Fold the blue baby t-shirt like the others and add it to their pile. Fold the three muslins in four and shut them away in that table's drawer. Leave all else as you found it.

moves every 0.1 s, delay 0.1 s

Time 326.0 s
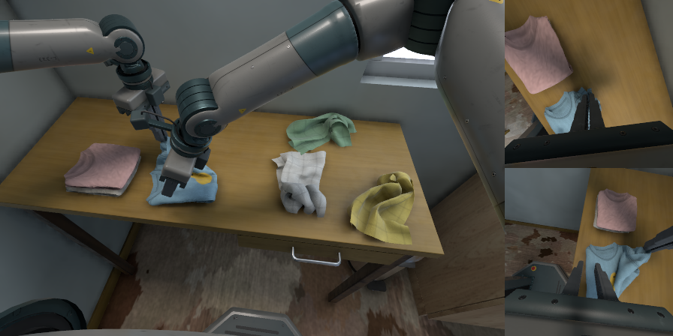C553 R441624327456590505512500599028e548528331 L430626370500600499543501590004e362544321 E507553

R474511500500500501500e475512500 L516510520501508500500
R480508499 L513509515501507500500
R489504499 L508505509
hold
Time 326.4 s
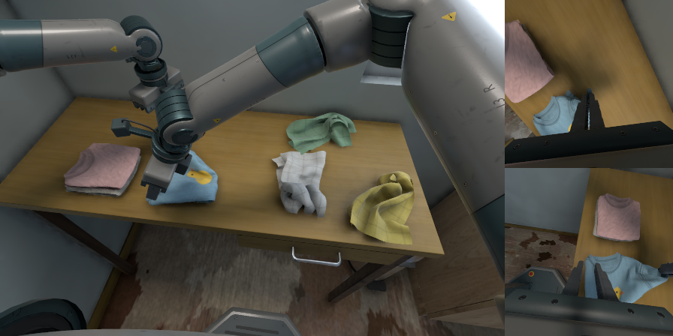C553 R432628327455589505512501599028e539532331 L435630378500600499552500586004e369545327 E507553

L502499500
hold
hold
hold
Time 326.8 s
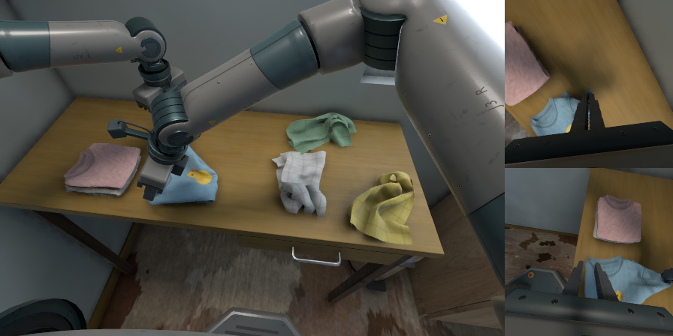C553 R430628328455589505512500599028e538532331 L436631379500600500553500585004e370546328 E507553

R496507501
R492515502500500500497
R489521503
R489521503
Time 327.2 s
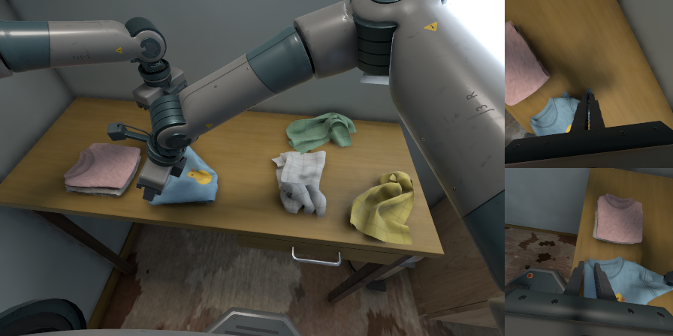C553 R429631328455589505512501599025e536534331 L436631379500600500553500585004e370546328 E507553

R493514502
hold
hold
hold
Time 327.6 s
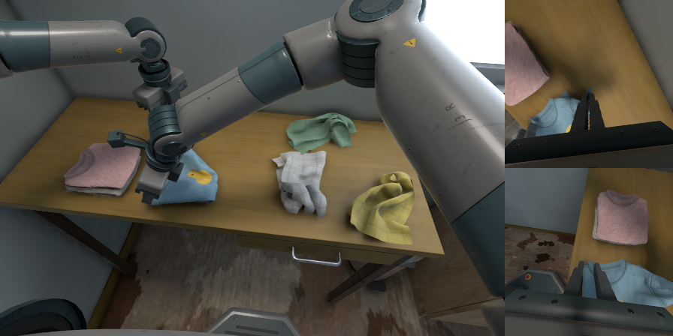C553 R426636329455589505512501599025e533539331 L436631379500600500553500585004e370546328 E507553

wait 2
R500502499
R499504499
R499507499
R498508499
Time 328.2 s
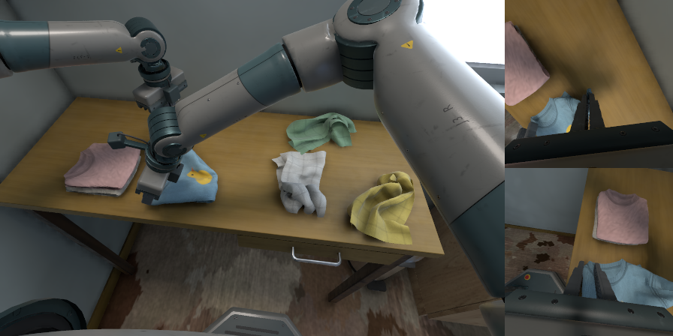C553 R426637329455589505512501599025e533540331 L436631379500600500553500585004e370546328 E507553

R498509499
R498509499
R499508499
R499507499
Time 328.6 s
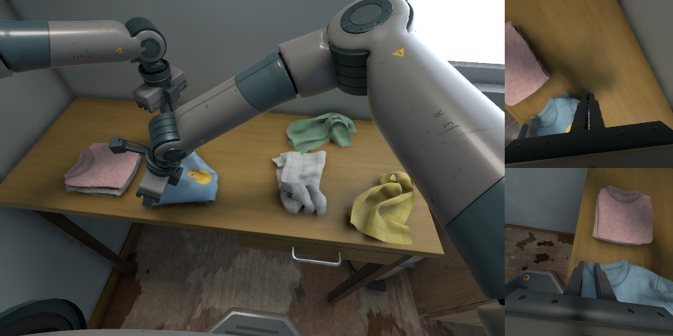C553 R425641329455589505512501599025e532543331 L436631379500600500553500585004e370546328 E507553

hold
R500502499
hold
R501502499500500500496
hold
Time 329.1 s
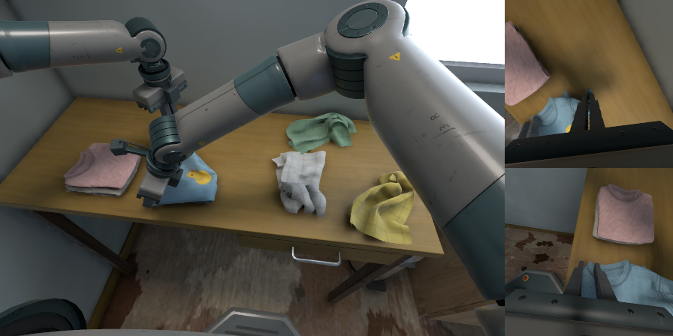C553 R425642330455589505512500599025e531544332 L436631379500600500553500585004e370546328 E507553

hold
hold
R501501498500500500497
hold
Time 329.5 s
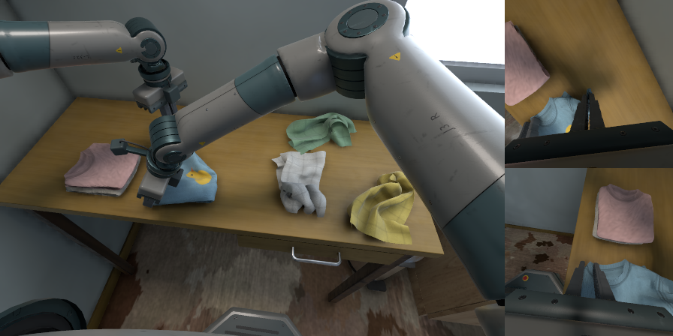C553 R425642330455589505512500599021e531544332 L436631379500600500553500585004e370546328 E507553

hold
hold
R501501498500500500496
hold
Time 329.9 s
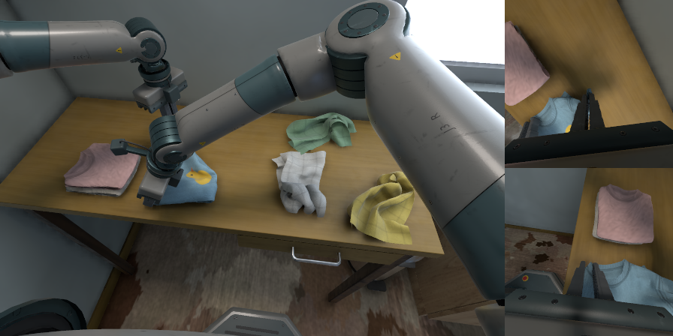C553 R425642330455589505512500599015e531544332 L436631379500600500553500585004e370546328 E507553

hold
hold
R501501498500499500496
hold
hold
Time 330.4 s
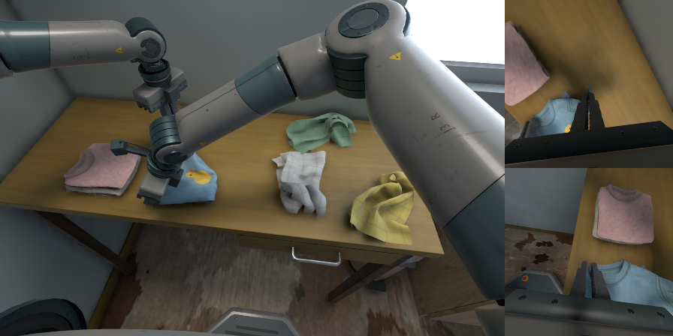C553 R425642330454589505512500599011e531544332 L436631379500600500553500585004e370546328 E507553

hold
R501501498500500500494
R501501498500500500494
hold
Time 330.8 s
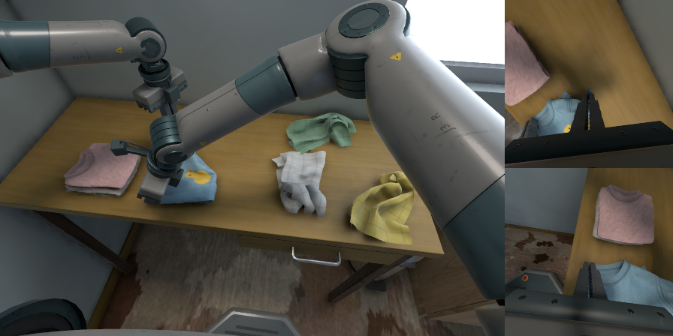C553 R425642330454589505512500599004e531544332 L436631379500600500553500585004e370546328 E507553

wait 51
R503494498
R504486498e501488499
R506477498e505482499 Le502498502
R507472498
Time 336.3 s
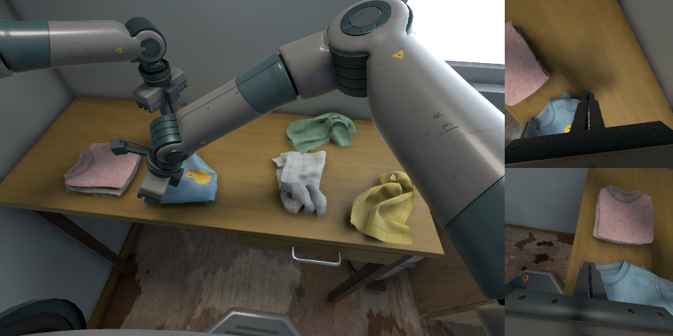C553 R425640329454589505512500599004e532542331 L436631379500600500553500585004e370546328 E507553

R508472498
R507476498
R504484498
hold
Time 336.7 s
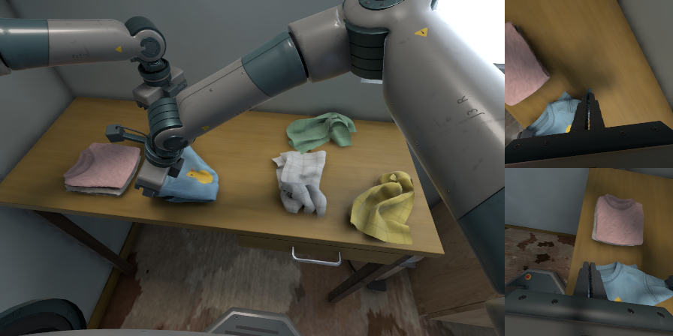C553 R427631329454589505512500599004e535535331 L436630379500600500553500585004e370545328 E507553

hold
R501498499
hold
hold
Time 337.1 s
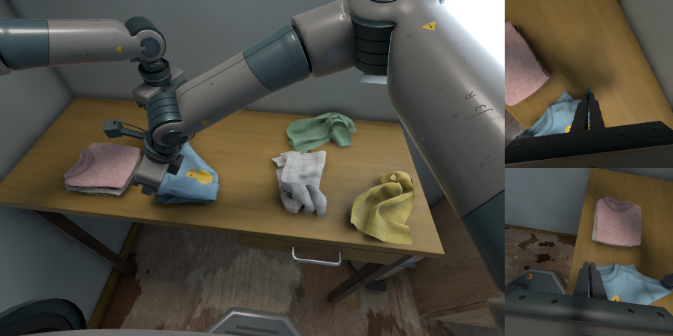C553 R428629329454589505512500599004e536534331 L436630379500600500553500585004e370545328 E507553

hold
R505493498 L504494499500498500500
R509487498 L508489499500496500500
R515479497 L514481498500493501500
R520474496 L519477498500491501500
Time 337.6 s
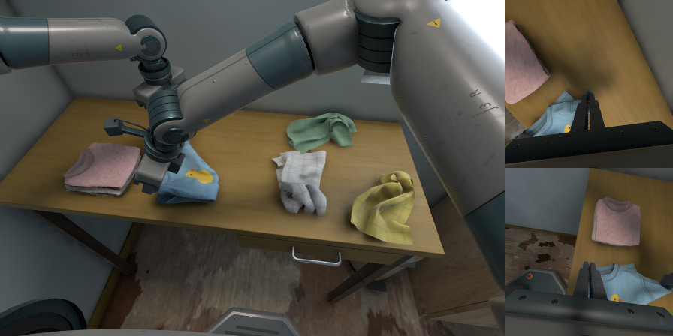C553 R429628329454589505512500599004e537533331 L437629379500600500551500586004e371544328 E507553

R524471496 L523474497500490501500
R526471495 L525475497500489500500
R527473495 L526477497500489500500
R529476495e527481496 L527479497500489500500
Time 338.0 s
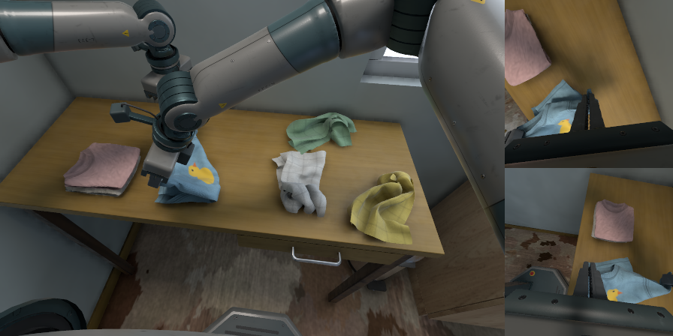C553 R436619328454589505512500599004e545526331 L444621379499600500541500591004e375540331 E507553

R530479495 L528482497500489501500
R532481495 L529484496500490503500
R534483495 L531485496501490504500
R535484495 L533486496501490504500
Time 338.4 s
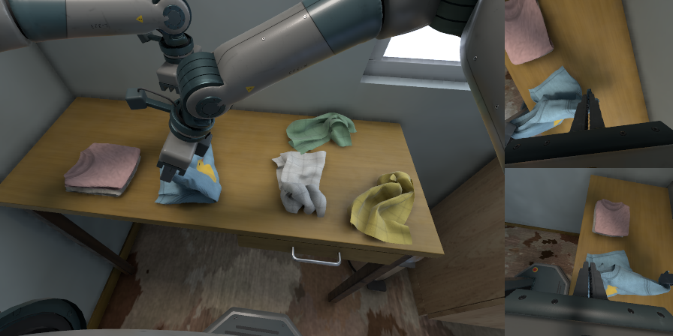C553 R446611327454589506512500599004e555520329 L453615378498600500529501596004e382537334 E507553

R536486494 L533488496501491504500
R535488494 L532490495501491504500
R531492495e529493493 L528492496501492503500
R525495495e523495494 L523494496501494502500
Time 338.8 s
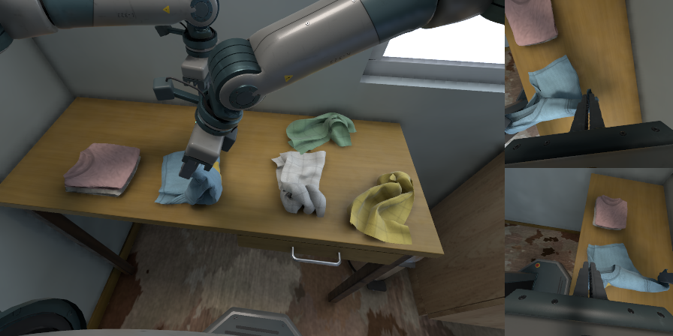C553 R457606325454589505512500599004e567516327 L463611377493600500518501598004e392534339 E507553

R516497496e514498496 L514497497501496501500
Re507500498
hold
hold
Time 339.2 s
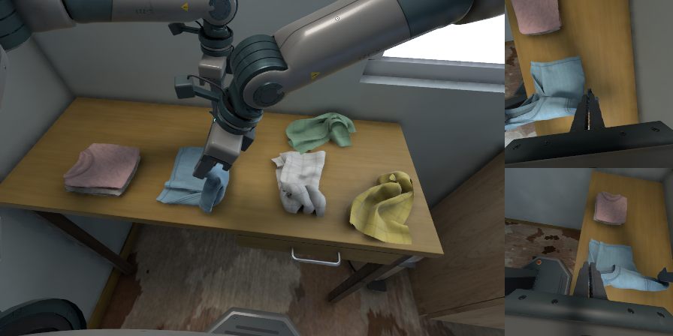C553 R464605325454589505512500599004e573514325 L469610376491600501512500599004e398532341 E507553

hold
hold
hold
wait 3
R506500499500500499500 L506500499500500501500
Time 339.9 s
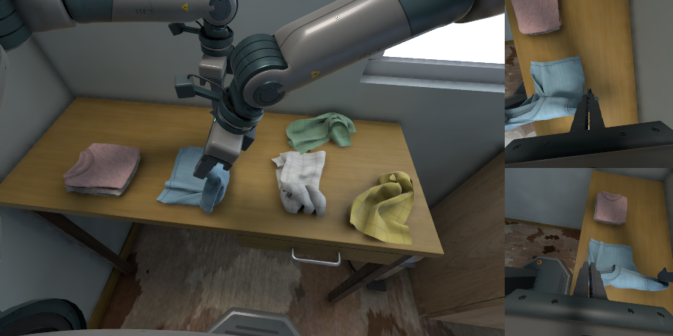C553 R464605325454589505512500599004e573514325 L469610376491600501512500599004e398532341 E507553

R513501498 L511501499500500502500
R522504498 L519504499500500503500
R529506498500500499500 L525506498501500503500
R533509498500500498500 L529509498501500503500e533502509
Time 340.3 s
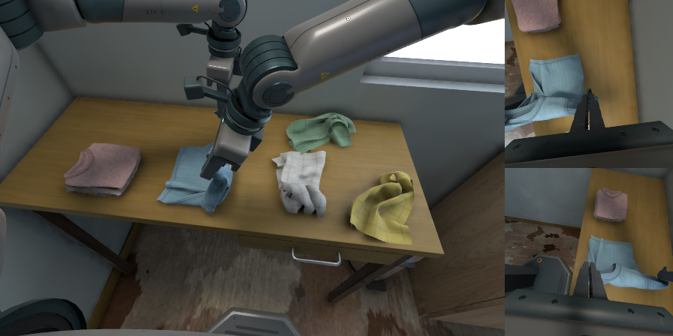C553 R469606325455589505512500599004e576514324 L473611376489599501512501599004e402532342 E507553

R535511499500500497500 L530510499501500504500
R534513498 L529512499501500504500
R534515498499500497500 L529513499501500504500
R532517499499500497500 L527515499
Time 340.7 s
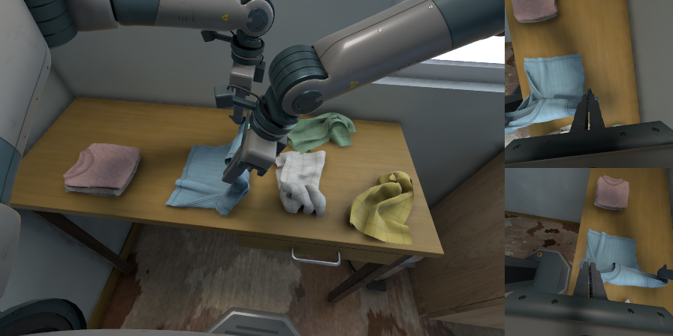C553 R480610324457590505512500599004e585516322 L483615376485599501512500599004e413533345 E507553

R531518499499500496500e519508495 L526516500
R529521500500500495500e515506496 L525518501501500501500
R528523500500501495500 L524521501
R526526500500500494500 L524523500
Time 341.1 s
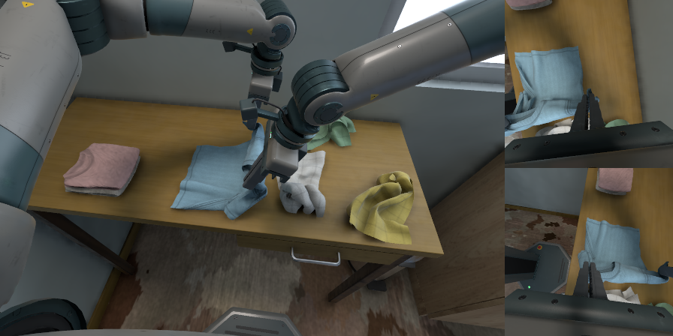C553 R490617325461592504512500599004e593519320 L492621377482598502512500599004e424536347 E507553

R525528500499500494500 L522524500
R523529500499500494500 L520525500
R521530500499500495500 L517526501
R518529500500500495500e500515504 L514525501
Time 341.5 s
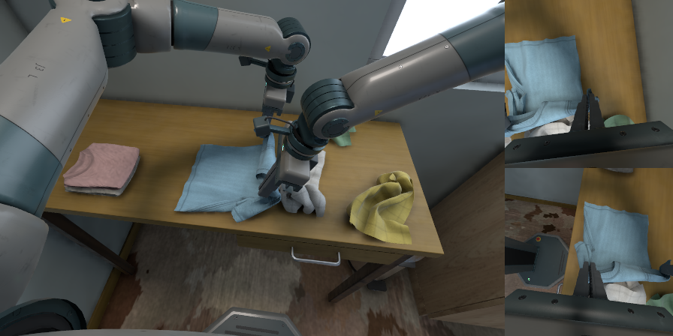C553 R499627325467594503512501599004e596523320 L499630377482598502512500599004e432542348 E507553

R515528500500500495500e497513505 L512525500
R511524499500500495500 L509521500
R508519499500500496500 L506517499
R505511500 L503509500
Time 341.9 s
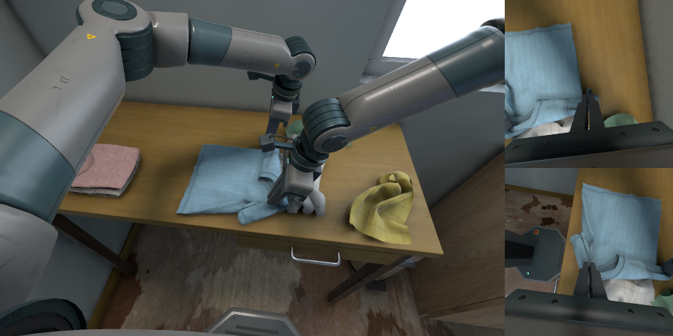C553 R504636325473596503512500599004e595529321 L503639377482598502512500599004e438548348 E507553

L501504499
hold
hold
hold
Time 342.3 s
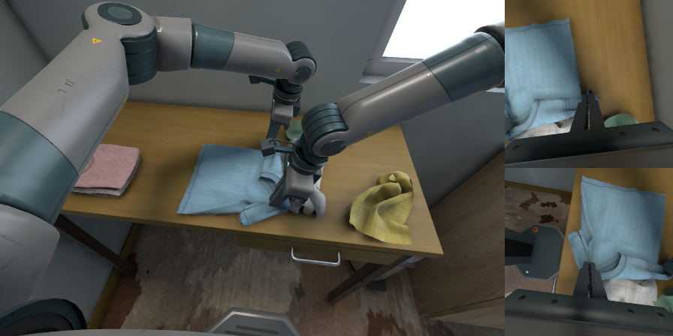C553 R505639325474596503512500599004e595530322 L504641378482598502512500599004e439550348 E507553

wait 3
R498499498 L498499499
hold
hold
R499500499
hold
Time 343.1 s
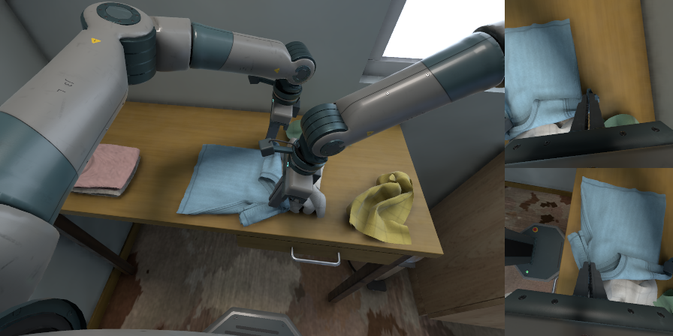C553 R504638325474596503512500599004e595530322 L504641377482598502512500599004e438550348 E507553

hold
hold
L499498500499500500522
hold
L500498499
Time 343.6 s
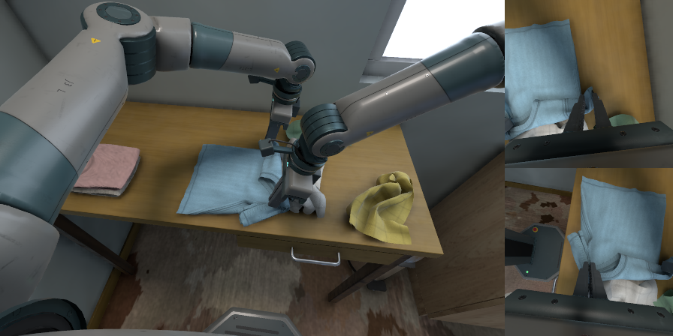C553 R504639325474596503512500599004e595530322 L503640378482598502512500599026e438550348 E507553

L500497498
L501490498500500499500
L502482499
L502474499500500498500
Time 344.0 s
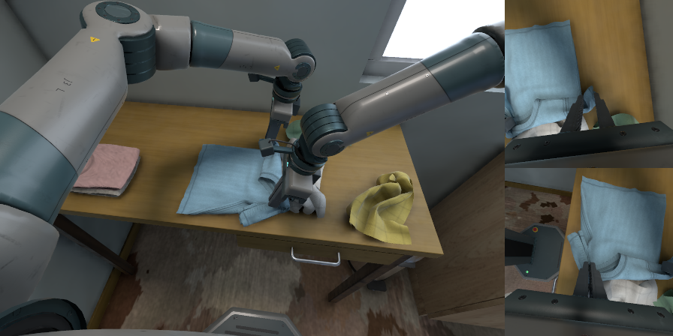C553 R504639325474596503512500599004e595530322 L504639378483598501512501599026e438549348 E507553

L501470499500500497500
L496472499500500496500
L489477498500500495500
L477483496499500494500
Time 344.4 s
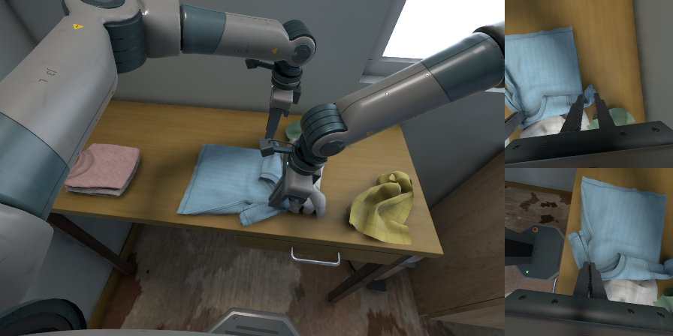C553 R504639325474596503512500599004e595530322 L504630378486599501513500599026e435544348 E507553

L465485496499500494500
L455488495499500494500
L449490495499500494497e442495492
L447492495499500494500
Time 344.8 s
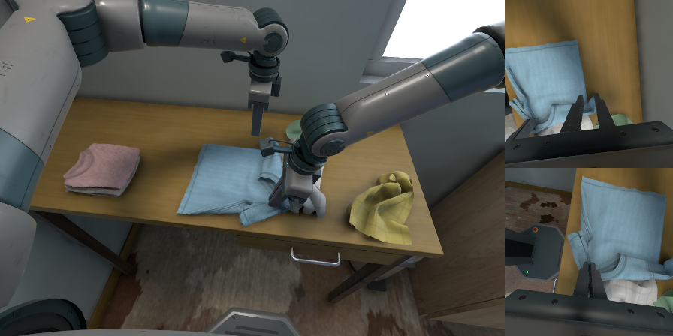C553 R504639325474596503512500599004e595530322 L492625376493600501513500599026e420542347 E507553

L449495495499500495500
L454499495499500496500
L458503496
L461510497
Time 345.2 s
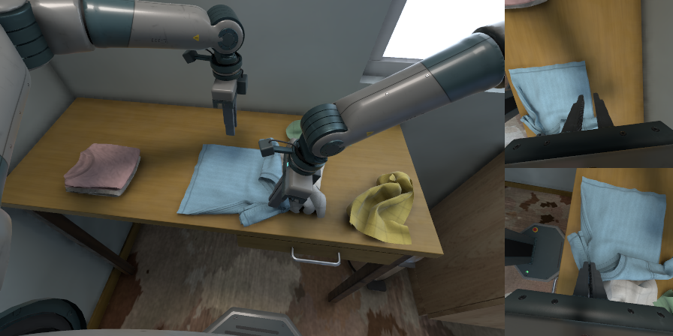C553 R504639325474596503512500599004e595531322 L475624375500600500513500599023e400541343 E507553

L462515497
L465520497
L468522498
L474521498
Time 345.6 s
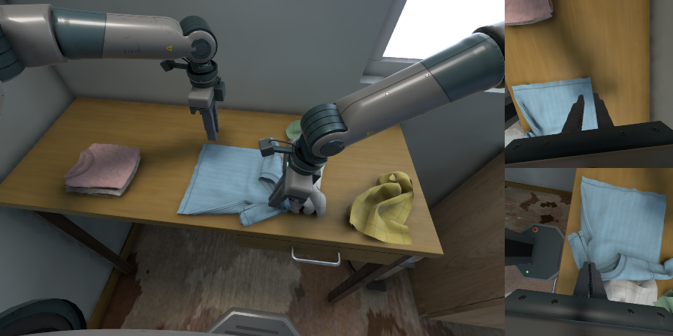C553 R504639325474596503512500599004e595531322 L462629375500600500513500599023e388544339 E507553

L480517499
L488511499
hold
hold
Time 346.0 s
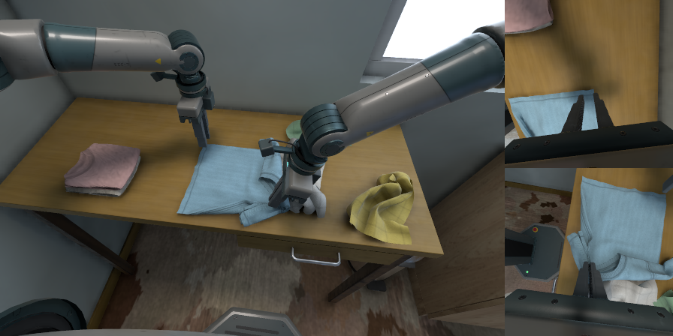C553 R505639325474597503512500599004e595531322 L456635375500600500513500599023e383548336 E507553

L500499499
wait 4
L501499498
L502499498
hold
L501498499
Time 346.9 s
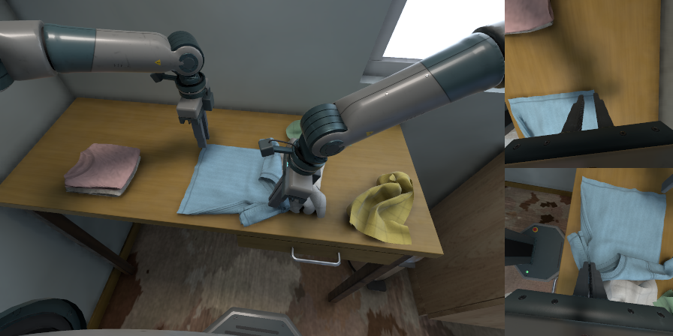C553 R504639325474597503512500599004e595530322 L456635374500600500513500599023e383548336 E507553

hold
hold
L500502499
L500504499e504500502
L500508499
